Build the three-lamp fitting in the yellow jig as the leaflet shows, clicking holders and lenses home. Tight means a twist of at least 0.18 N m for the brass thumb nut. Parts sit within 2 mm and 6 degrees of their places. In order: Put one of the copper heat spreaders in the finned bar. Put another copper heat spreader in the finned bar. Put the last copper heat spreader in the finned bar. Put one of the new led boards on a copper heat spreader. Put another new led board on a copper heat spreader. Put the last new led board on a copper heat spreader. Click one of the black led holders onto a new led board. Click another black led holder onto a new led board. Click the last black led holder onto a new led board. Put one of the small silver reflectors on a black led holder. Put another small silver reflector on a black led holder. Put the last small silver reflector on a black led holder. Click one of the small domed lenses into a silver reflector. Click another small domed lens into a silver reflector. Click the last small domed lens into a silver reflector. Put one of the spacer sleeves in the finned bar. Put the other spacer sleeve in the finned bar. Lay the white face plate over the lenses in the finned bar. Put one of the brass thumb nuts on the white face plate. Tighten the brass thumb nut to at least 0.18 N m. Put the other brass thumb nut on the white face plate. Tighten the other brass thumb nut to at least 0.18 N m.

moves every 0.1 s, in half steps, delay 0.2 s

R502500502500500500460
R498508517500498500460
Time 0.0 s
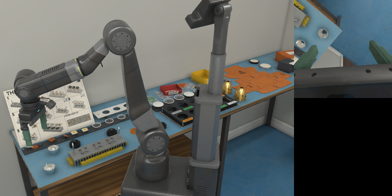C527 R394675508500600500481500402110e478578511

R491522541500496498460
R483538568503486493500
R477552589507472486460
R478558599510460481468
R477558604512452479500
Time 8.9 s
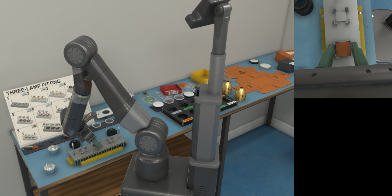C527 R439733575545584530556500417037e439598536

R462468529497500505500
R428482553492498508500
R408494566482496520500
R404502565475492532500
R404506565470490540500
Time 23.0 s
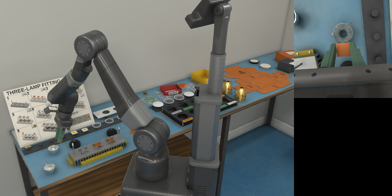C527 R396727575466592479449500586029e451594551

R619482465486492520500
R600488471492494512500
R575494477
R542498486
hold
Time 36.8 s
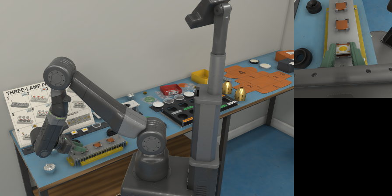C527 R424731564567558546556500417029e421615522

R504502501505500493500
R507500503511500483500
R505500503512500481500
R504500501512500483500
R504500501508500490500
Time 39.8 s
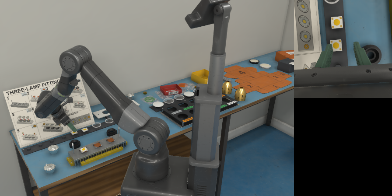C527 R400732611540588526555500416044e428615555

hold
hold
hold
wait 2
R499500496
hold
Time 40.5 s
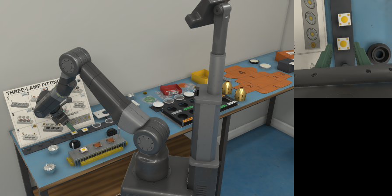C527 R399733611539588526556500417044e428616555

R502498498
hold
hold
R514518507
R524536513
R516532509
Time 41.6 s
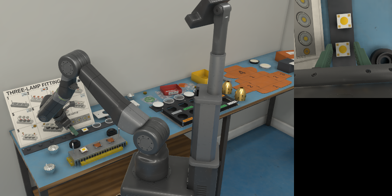C527 R402739613539588526556500417044e426619558

R502498500500500500500
R502498498
R502498498500500500493
hold
hold
hold
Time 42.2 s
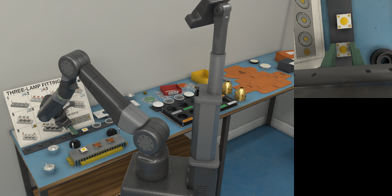C527 R402739613539588526555500417029e426620558

R505476495
R514454482
R547452444
R579464404
R588470392
R585472396
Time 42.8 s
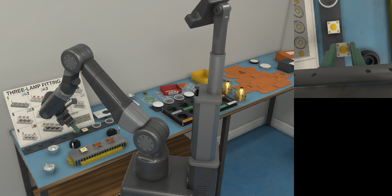C527 R414730599539588526556500417029e434607550

R582472401
R579472406
R566480421
R548490442
R526496469
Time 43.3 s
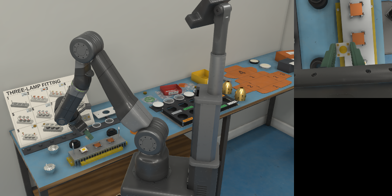C527 R433724576539588526556500417029e447592535

hold
hold
hold
hold
hold
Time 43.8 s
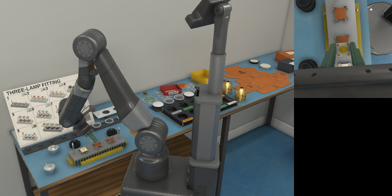C527 R436724572539588526555500417029e449591533

R514514507
R524530513
R521534512
R514530507
R507520503
R502512500500500502510
R502506500500500502508
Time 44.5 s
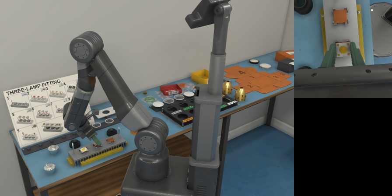C527 R440731575540588526555499417029e444595537

hold
hold
R502502500
hold
hold
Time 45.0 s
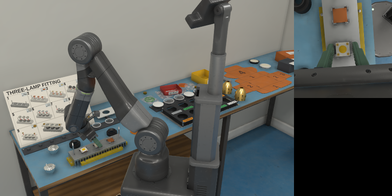C527 R440732575539588526555500417037e443596537

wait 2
R498478500
R492462512500500500507
R467468553
R439486594
R429500611
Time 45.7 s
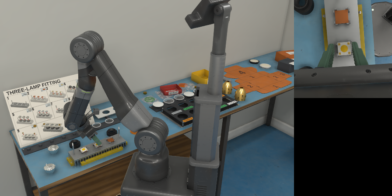C527 R438727577539589526555500417037e446594539

R430506608
R434512607502498500500
R438518604
R452524585
R466524559
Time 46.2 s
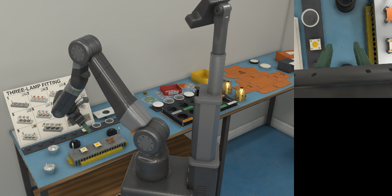C527 R419729607539588526556499417044e437606555

R482514529
hold
R502498500
hold
hold
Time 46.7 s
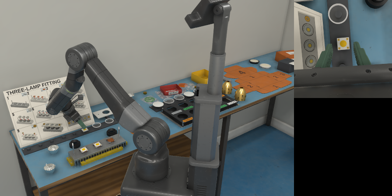C527 R413733618539588526556500417044e434612560

hold
R511518504
R521534510
R516532509
R505518503
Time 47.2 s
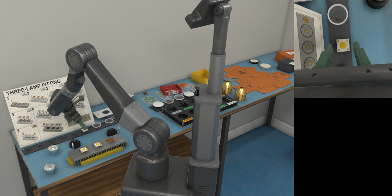C527 R415737619539588526556500417044e433614562

R502508498
hold
hold
R502498500500500500481
hold
hold
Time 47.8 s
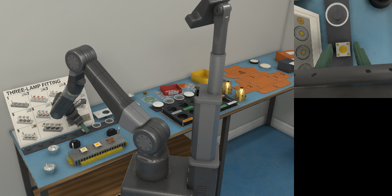C527 R416739620539588526556500417044e432616563

hold
hold
hold
R503498495500500500493
R503498495500500500504
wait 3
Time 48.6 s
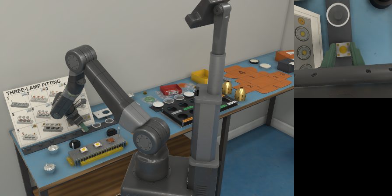C527 R416740620539588527556501417029e433616563

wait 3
R506474490
R516452480
R549448444
R580460412
R592466401
R590470408
R588474410
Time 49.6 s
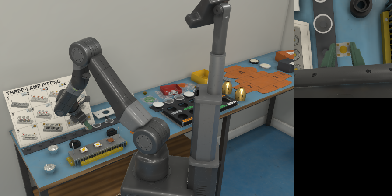C527 R430728604539588527556501417029e443600553

R585478415
R572484430
R554492449
R528498471
hold
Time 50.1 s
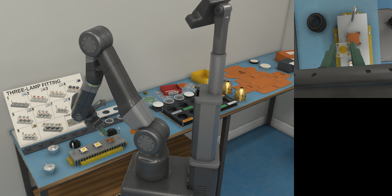C527 R450724584539588527556501417029e455589541

hold
hold
hold
hold
R512514506
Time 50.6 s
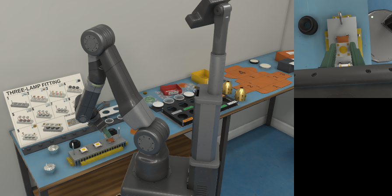C527 R451724583539588526556500417029e455589540

R524530513500502500500
R522534514
R512530508
R506520501
R504510499500500500510
R500506500500500502508
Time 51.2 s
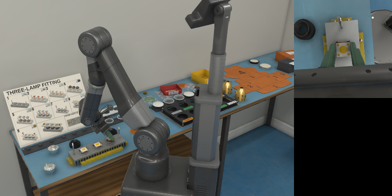C527 R455731585539588526555500416029e450593547

R500504500
hold
hold
R502500498
hold
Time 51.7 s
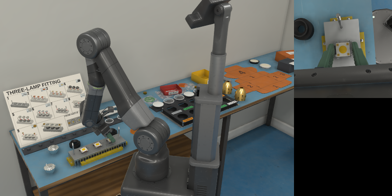C527 R455733585539588526555500416037e449594547

hold
hold
R504474501
R514452509498500500521
R556460537494500508500
R599482566489500515500
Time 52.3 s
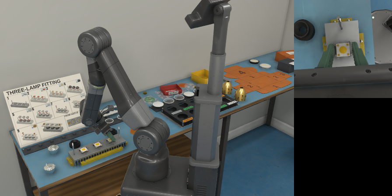C527 R456727586539589525555500417037e454590545

R616496576488500519500
R611504573488500521500
R606508570486500522500
R606510570486500522500
R607510572486500522500
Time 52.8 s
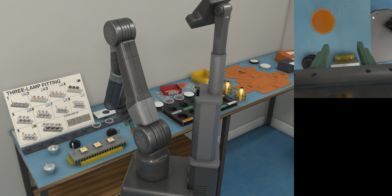C527 R484726605522597514555500416058e478586561

R605512572486500522500
R603516573488498519500
R597518574489498517500
R580518562492500510500
R560518546497500505500
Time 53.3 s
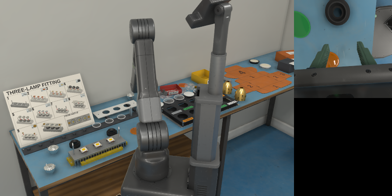C527 R515731627501600501555500417058e499592578

R530510524
R508502506500500500500
R500500498
hold
hold
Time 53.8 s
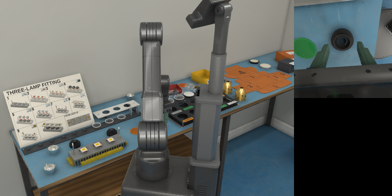C527 R521733631500600500556500417058e505596584

hold
R498498498
hold
R498500498
R498500498
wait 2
R498522498
R498542500
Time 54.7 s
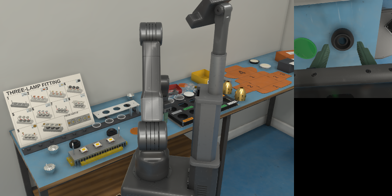C527 R521733631500600500556500417058e505596584

R498538500
R500520498
R499508496
R500502498
hold
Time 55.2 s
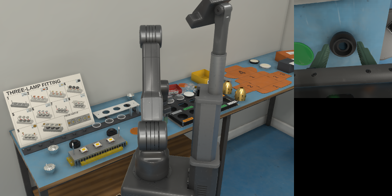C527 R521741631500600500556500417058e505601590

R500498500500500500475
hold
hold
hold
hold
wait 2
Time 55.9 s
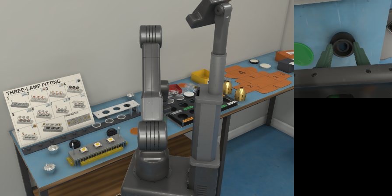C527 R521741632500600500556500417042e505601590

hold
R494474493
R482448486
R447440457
R412444430
R400448420
R403452424
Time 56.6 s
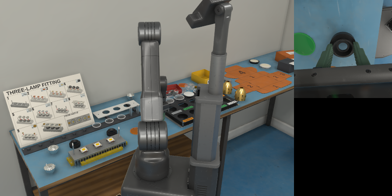C527 R513731625500600500556500417042e499591576

R406454429
R406456429
R404456430
R402456430
R402456432
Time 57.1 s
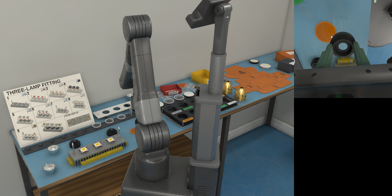C527 R484717604500600500556500417042e489581553

R403458434
R410468440
R421486450
R441528466
R463570480
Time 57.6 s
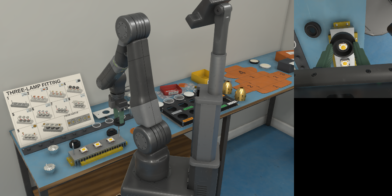C527 R461708588500600500556500417042e487577537

R479580490
R493566495
R499538496
hold
hold
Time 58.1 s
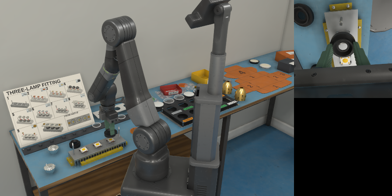C527 R454724584500600500556500417042e472583547

R502498500
hold
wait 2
R502500500
hold
hold
